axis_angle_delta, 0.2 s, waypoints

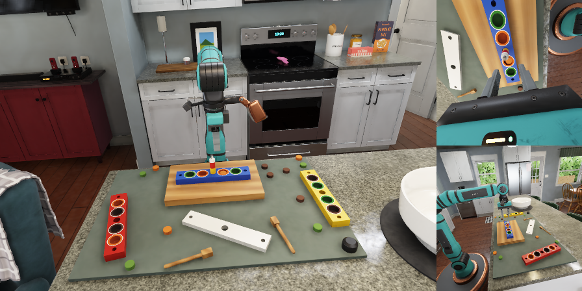R 562 156 169, 0 0 -100, -95 -31 0, 40. Base. Camera 1345 391 610, -84 -25 -48, -25 97 -5

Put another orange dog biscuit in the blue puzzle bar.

position: -1.0 -6.4 1.1; rotation: -0.41 0.24 -0.88 0.4; gripper: 4.1
base: 0.0 0.0 0.0
